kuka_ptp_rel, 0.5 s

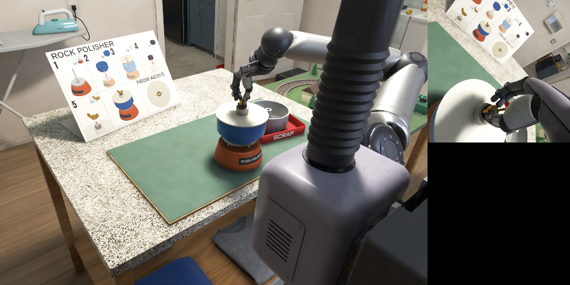R joints 142 73 57 124 -99 -76 58, 454 -221 1089, -1 0 -100, 99 -13 -1, 17, tips 12 28 104, 20 57 105, 5 58 105, -8 33 53. Torso joints 775. Base. Camera -136 346 1471, 66 -53 -54, -61 -79 3

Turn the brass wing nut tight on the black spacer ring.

PTP_REL {A1 -2.26, A2 -14.73, A3 -0.95, A4 -6.06, A5 3.77, A6 -17.03, A7 37.80}
GRIP(26.0)
SET_thumb({thumb_x 0.4, thumb_y -3.1, thumb_z 0.0})
